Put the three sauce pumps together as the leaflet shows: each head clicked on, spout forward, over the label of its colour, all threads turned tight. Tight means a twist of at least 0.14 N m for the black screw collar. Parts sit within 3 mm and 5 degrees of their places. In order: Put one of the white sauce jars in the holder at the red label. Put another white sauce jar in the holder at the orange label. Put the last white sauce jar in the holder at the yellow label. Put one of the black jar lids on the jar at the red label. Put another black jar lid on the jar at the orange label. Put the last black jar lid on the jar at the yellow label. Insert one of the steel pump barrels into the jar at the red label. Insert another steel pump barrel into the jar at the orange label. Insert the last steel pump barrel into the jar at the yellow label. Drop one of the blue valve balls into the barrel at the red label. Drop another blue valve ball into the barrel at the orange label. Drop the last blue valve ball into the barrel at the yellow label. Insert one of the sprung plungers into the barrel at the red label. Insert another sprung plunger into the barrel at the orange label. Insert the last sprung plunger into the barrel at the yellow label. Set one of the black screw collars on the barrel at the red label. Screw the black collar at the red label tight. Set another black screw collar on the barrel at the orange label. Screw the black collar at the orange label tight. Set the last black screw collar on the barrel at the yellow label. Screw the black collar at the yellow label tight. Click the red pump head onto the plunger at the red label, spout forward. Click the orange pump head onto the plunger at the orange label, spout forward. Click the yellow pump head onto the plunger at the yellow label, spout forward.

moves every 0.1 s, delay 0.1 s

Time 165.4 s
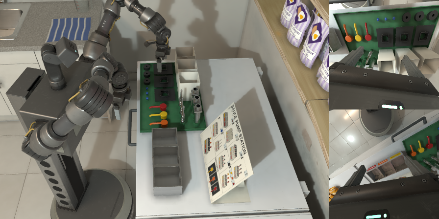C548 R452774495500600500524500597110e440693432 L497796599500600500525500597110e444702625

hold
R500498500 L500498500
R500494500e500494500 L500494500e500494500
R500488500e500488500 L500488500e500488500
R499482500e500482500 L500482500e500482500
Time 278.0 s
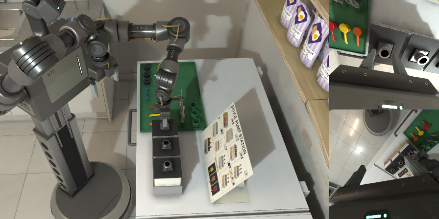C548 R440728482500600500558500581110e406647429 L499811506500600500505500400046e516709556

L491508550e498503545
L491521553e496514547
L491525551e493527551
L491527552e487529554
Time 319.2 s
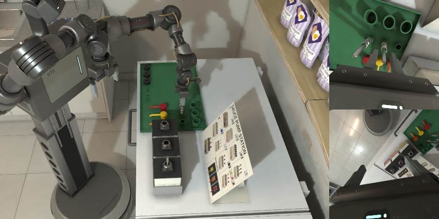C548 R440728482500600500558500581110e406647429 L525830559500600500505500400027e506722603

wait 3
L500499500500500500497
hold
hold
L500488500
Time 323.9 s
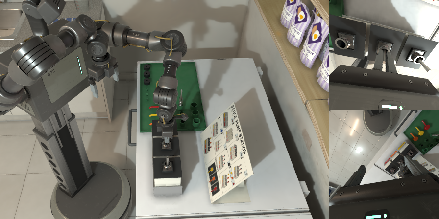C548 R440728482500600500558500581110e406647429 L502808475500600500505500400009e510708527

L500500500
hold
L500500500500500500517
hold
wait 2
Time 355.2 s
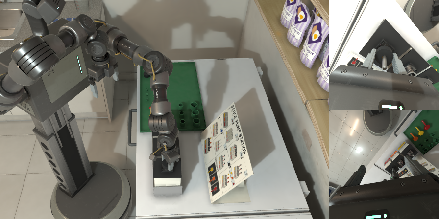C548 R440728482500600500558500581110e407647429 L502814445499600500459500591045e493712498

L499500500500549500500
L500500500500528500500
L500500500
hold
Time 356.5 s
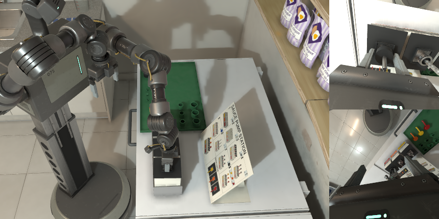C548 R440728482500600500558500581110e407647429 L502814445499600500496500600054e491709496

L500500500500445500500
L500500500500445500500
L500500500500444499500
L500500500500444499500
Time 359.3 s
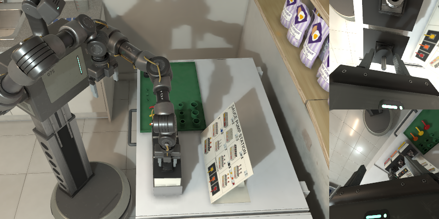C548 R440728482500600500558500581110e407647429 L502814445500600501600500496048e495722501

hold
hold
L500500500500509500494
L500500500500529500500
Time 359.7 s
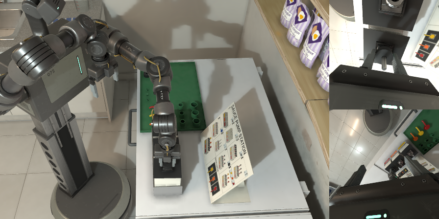C548 R440728482500600500558500581110e407647429 L502814445500600501600500496045e495722501

L500500500500547500500
L500500500500556500500
L500500500500557500500e497483496
L500500500500557500500
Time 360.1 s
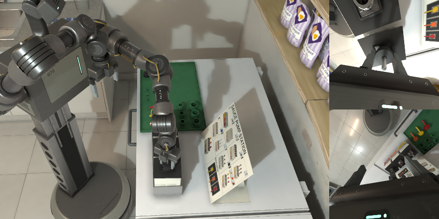C548 R440728482500600500558500581110e407647429 L502814445500600500582500443045e494719500

L499500500500557500500
L499500500500557500500e498492498
L500500500500556500500e499498500
L500500500500556500500e500502501
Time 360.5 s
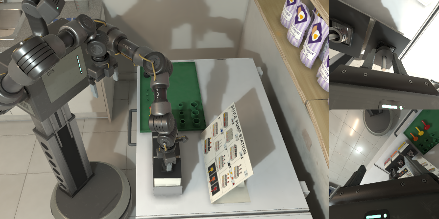C548 R440728482500600500558500581110e407647429 L502814445500600500514500401045e493713498

L500500500500557500500
L500500500500557500500e498498499
L500500500500556499500e501502501
L500500500500556500500e502503501
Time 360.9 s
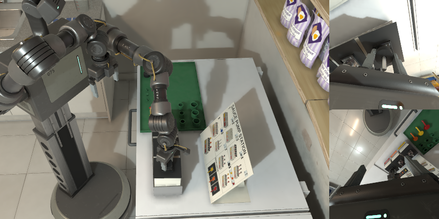C548 R440728482500600500558500581110e407647429 L502814445500600500438500421045e493713498

L500500500500556500500e500500500
L500500500500557500500e501499499
L500500500500557499500e501501500
L500500500500557499500e499500500
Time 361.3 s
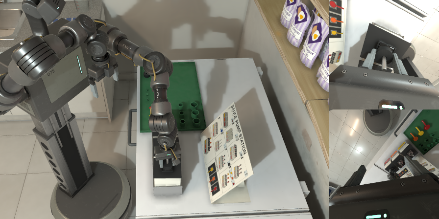C548 R440728482500600500558500581110e407647429 L502815445500600500401500490045e493713498

L500500500500557500500e500501500
L500500500500557500500e501501500
L500500500500557500500
L500500500500557500500e497491496
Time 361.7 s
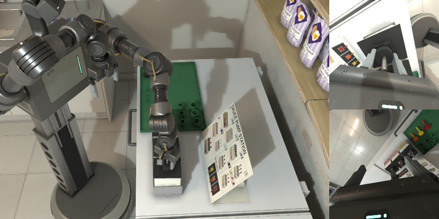C548 R440728482500600500558500581110e407647429 L502815445500600500424500566045e493714498

L500500500500557500500
L500500500500557500500
L500500500500548500500
L500500500500528500500
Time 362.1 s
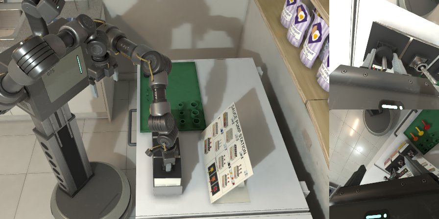C548 R440728482500600500558500581110e407647429 L502815445499600500495500600045e491709496

hold
hold
L500500500500500500510
L500500500500500500509
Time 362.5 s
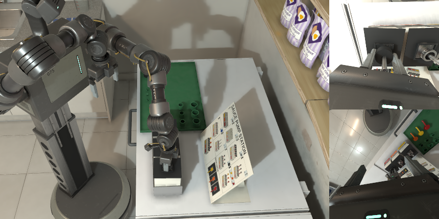C548 R440728482500600500558500581110e407647429 L502815445499600500520500598045e490708495

hold
hold
L500500500500498500500
L500500500500482500500
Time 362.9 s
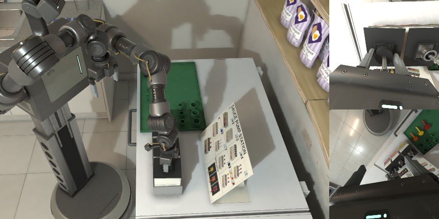C548 R440728482500600500558500581110e407647429 L502815445499600500520500598054e490708495

L500500500499460500500
L500500501500447500500
L501499501500443500500
L500500500500443500500
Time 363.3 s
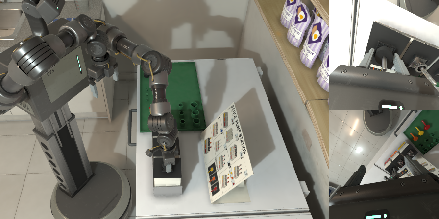C548 R440728482500600500558500581110e407647429 L502815445499600500474500596054e492711497

L500500500500444499500
L499500500500444500500
L499499500500443500500
L500500500500444500500
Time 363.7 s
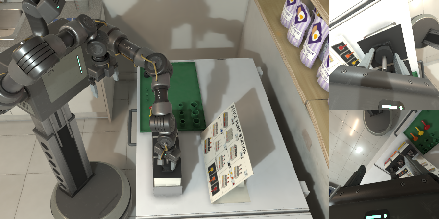C548 R440728482500600500558500581110e407647429 L502815445500600500412500547054e494716500

L500500500500444500500
L500500500500443500500
L500500500500444500500e501508500
L500500500500444500500e500501500
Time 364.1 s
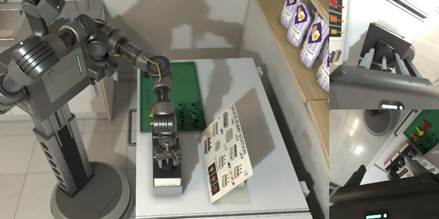C548 R440728482500600500558500581110e407647429 L502815445500600500405500468054e495722501

L500500500500443500500e500500498
L500499500500443500500e499498500
L499500500500443500500e499498500
L500500500500443500500
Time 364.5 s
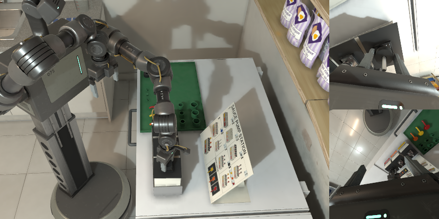C548 R440728482500600500558500581110e407647429 L502815445500600500457500410054e495723501

L500501500500443500500e499502500
L500500501500444500500e500497500
L499499500500444500500e500497498
L499500500500443500500e499499500
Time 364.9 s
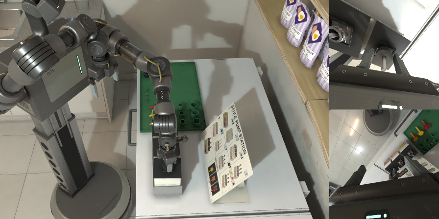C548 R440728482500600500558500581110e407647429 L502815445500600500536500407054e495722501

L500499499500444500500
L500500500500443500500e499500500
L500501501500444500500
L500499500500462500500e500499499
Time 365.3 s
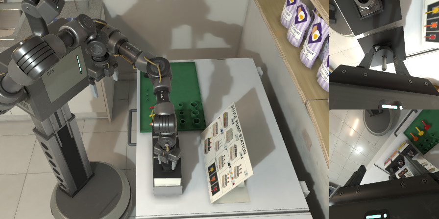C548 R440728482500600500558500581110e407647429 L502815445500600500593500463054e494723501

L500500501500483500500
hold
L499500500500500500486
hold
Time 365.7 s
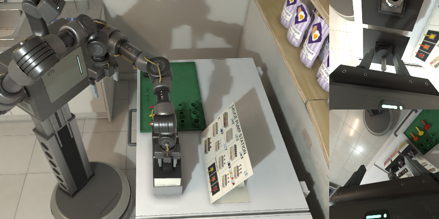C548 R440728482500600500558500581110e407647429 L502815445500600500600500496054e495723501

hold
hold
L500500500500502500500
L500500500500519500494
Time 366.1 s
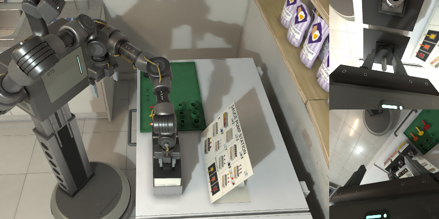C548 R440728482500600500558500581110e407647429 L502815445500600500600500496045e494723501

L500500500500541500500
L500500500500554500500
L500500500500557500500e498483496
L500500500500558500500
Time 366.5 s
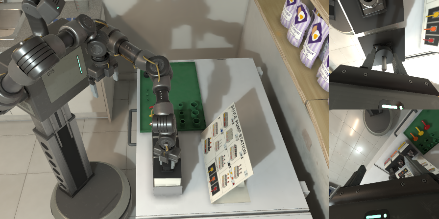C548 R440728482500600500558500581110e407647429 L502815445500600500587500450045e494720500

L500500500500559500500
L500500500501558500500
L500500500500558500500e499494498
L500500500500558500500e499499500
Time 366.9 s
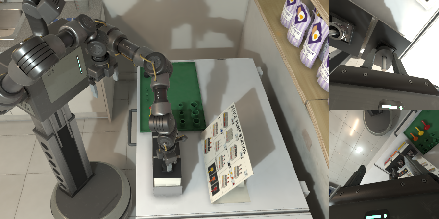C548 R440728482500600500558500581110e407647429 L502815445500600500521500402045e493714498

L500500500500558500500e501503501
L500500500500559499500e501502501
L500500500500558500500e501501500
L500500500500558500500e501498499
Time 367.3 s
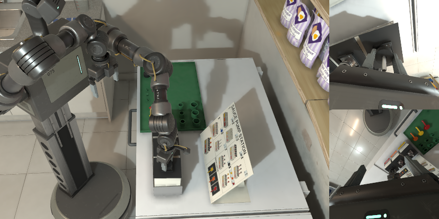C548 R440728482500600500558500581110e407647429 L502815445500600500442500419045e493714499

L500500500500558500500e501501500
L500500500500559499500
L500500500500558499500e501501500
L500500500500544500500
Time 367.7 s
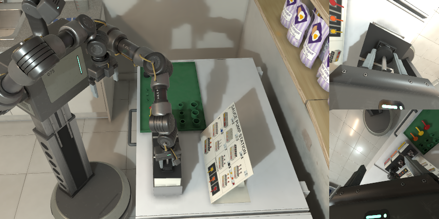C548 R440728482500600500558500581110e407647429 L502815445500600500401500488045e493713498

L500500500500527500500
L500500500500518500500e501501500
L500500500500515500500
L500500500500511500500
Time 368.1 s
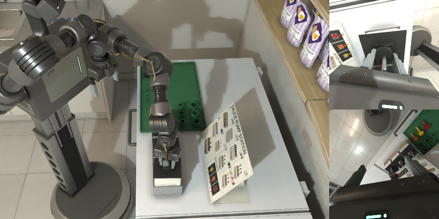C548 R440728482500600500558500581110e407647429 L502815445500600500406500535045e493714498

L500500500500508500500
L500500500500498500500
L500500500500496500500
hold
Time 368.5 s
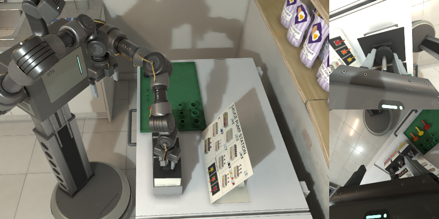C548 R440728482500600500558500581110e407647429 L502815445499600500410499543045e493714498

hold
hold
L501500500
hold
L501500500
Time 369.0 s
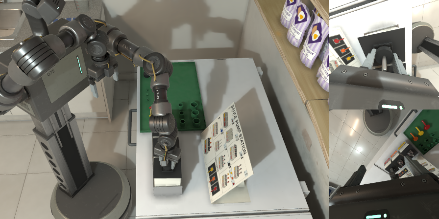C548 R440728482500600500558500581110e407647429 L503815445499600500409499541045e493714498

L501500500500500500510
L501500500500500500509
hold
hold
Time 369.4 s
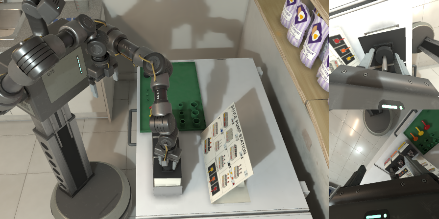C548 R440728482500600500558500581110e407647429 L503815445499600500409499541054e493714498

L499498500
L499486500
L499474503500499500500
L498470518500496500500
L496474536500492500504
